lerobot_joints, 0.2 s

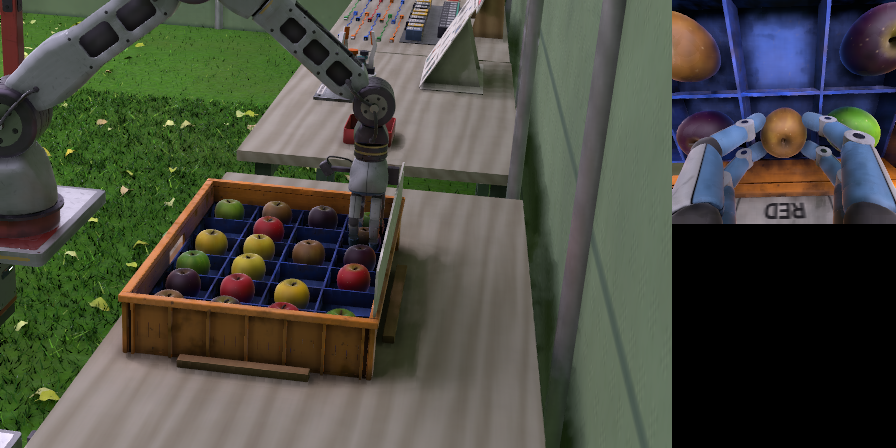R joints -7 44 86 0 49 -83, 931 75 70, 1 0 -100, 0 100 0, 39, tips 19 -27 147, 18 28 147, -18 27 146, -18 -28 146. Torso joints 378. Base. Camera 1075 -1788 797, -10 93 -35, 99 13 6
{"j1.pos": -6.6, "j2.pos": 44.4, "j3.pos": 85.7, "j4.pos": 0.2, "j5.pos": 49.3, "j6.pos": -83.3, "grip.pos": 31, "thumb_x.pos": 18.9, "thumb_y.pos": -27.2, "thumb_z.pos": 146.5, "index_x.pos": 18.4, "index_y.pos": 27.6, "index_z.pos": 146.7, "middle_x.pos": -18.4, "middle_y.pos": 26.7, "middle_z.pos": 146.4, "ring_x.pos": -18.4, "ring_y.pos": -27.9, "ring_z.pos": 146.3, "t1.pos": 378.2, "forward.pos": 0.0, "left.pos": 0.0, "turn_left.pos": 0.0}

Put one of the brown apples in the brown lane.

{"j1.pos": -6.6, "j2.pos": 44.4, "j3.pos": 85.6, "j4.pos": 0.3, "j5.pos": 49.3, "j6.pos": -83.3, "grip.pos": 18, "thumb_x.pos": 18.7, "thumb_y.pos": -8.6, "thumb_z.pos": 139.9, "index_x.pos": 18.4, "index_y.pos": 1.2, "index_z.pos": 136.5, "middle_x.pos": -18.4, "middle_y.pos": 0.1, "middle_z.pos": 136.3, "ring_x.pos": -18.4, "ring_y.pos": -1.2, "ring_z.pos": 136.8, "t1.pos": 378.2, "forward.pos": 0.0, "left.pos": 0.0, "turn_left.pos": 0.0}
